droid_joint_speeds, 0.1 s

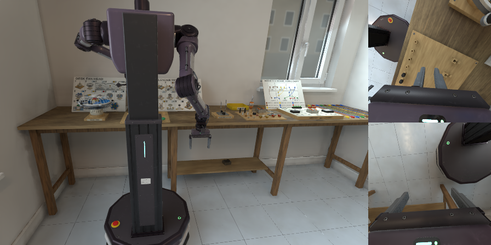R joints -45 -7 28 99 -25 -53 -5, 119 -337 642, 0 0 -100, 0 100 0, 110. L joints 86 31 -114 106 -66 -11 93, 395 110 861, 0 0 -100, 94 33 0, 22. Torso joints 791. Base. Camera -990 -48 1184, 94 -15 -31, -15 -99 3

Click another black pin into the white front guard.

[0.00, 0.00, 0.00, 0.00, 0.00, 0.00, 0.00, 0.00, -0.28, -0.68, -0.04, -0.10, 0.00, -0.26, -0.10, 0.80, 0.000, 0.000, 0.000, 0.00]
